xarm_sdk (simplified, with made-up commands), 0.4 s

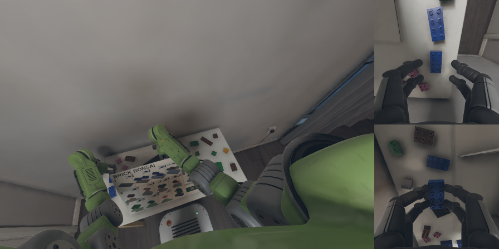R 482 13 100, 0 -1 -100, -100 9 0, 25, tips 18 -20 145, 18 20 145, -18 21 145, -18 -20 146. L 467 374 68, 0 0 -100, -3 100 0, 56, tips 18 36 147, 18 -36 147, -18 -36 147, -18 36 147. Base. Camera 104 -20 906, 57 -17 -81, -29 -96 0
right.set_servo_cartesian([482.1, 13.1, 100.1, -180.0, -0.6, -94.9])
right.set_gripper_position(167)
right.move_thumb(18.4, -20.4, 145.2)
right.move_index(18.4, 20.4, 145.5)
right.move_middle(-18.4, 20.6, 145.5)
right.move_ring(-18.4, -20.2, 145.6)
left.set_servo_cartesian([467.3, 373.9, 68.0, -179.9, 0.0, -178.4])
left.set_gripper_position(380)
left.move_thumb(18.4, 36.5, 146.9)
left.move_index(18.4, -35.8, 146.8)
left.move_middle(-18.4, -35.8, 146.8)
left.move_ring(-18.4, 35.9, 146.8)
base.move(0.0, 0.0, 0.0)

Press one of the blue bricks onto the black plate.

right.set_servo_cartesian([468.3, 106.0, 64.1, -180.0, -0.3, -74.6])
right.set_gripper_position(66)
right.move_thumb(18.4, 6.7, 132.0)
right.move_index(18.4, -18.7, 123.2)
right.move_middle(-18.4, -18.5, 123.2)
right.move_ring(-18.4, 19.2, 123.3)
left.set_servo_cartesian([467.3, 374.2, 67.8, -179.8, 0.0, -178.4])
left.set_gripper_position(381)
left.move_thumb(18.4, 36.7, 146.9)
left.move_index(18.4, -36.2, 146.9)
left.move_middle(-18.4, -36.2, 146.9)
left.move_ring(-18.4, 36.2, 146.9)
base.move(0.1, 0.1, 0.0)
